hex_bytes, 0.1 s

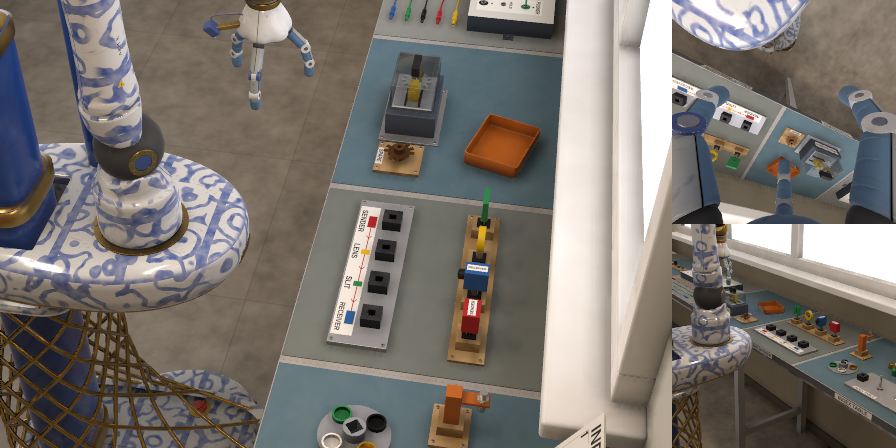R -118 1126 1586, 0 100 0, 22 0 98, 132, tips 0 -74 147, 64 37 147, -64 37 147. Base. Camera 1404, 0 68 73, 100 0 0

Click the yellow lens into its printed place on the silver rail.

7607DC83880080189F3028008228017D27F180182E7F1801800800800
